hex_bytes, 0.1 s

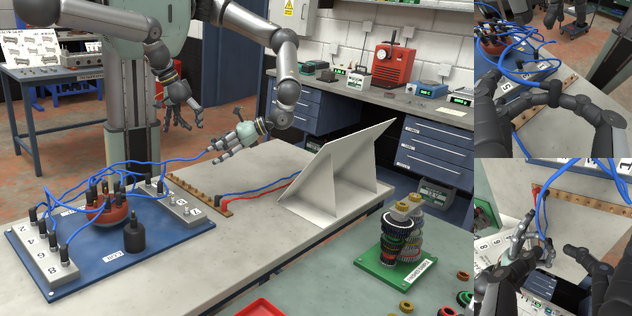R -112 421 1169, 46 89 0, -75 39 54, 28, tips 0 -24 145, 23 103 129, 0 22 147, -23 99 132. L -41 498 1190, -88 48 3, 4 1 100, 9, tips 0 16 129, 23 -78 145, 0 -11 131, -23 -78 145. Base. Camera 672, 2 41 91, 100 -6 0

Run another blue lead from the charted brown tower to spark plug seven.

7887E08A78137EC810C63800800800800800800800800800800800800800800800800800800FFF800800800800800800800800800800800800800800800
